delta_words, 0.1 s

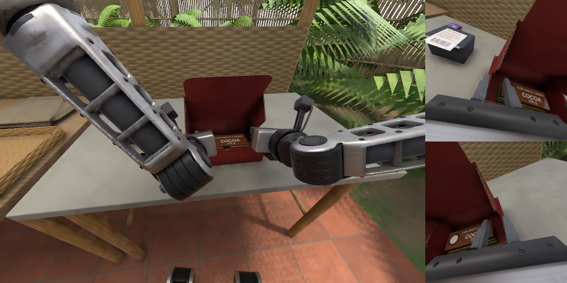R 138 252 333, -9 42 90, 99 10 5, 30. L -63 253 309, -13 43 90, 98 -10 19, 30. Base. Head 3 41. Camera 1136, 0 66 75, 100 0 0

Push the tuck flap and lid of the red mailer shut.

R right 7 up 3 near 17 tipnear 7 tipright 1 L left 3 up 3 near 19 tipnear 6 tipright 1 B500500500
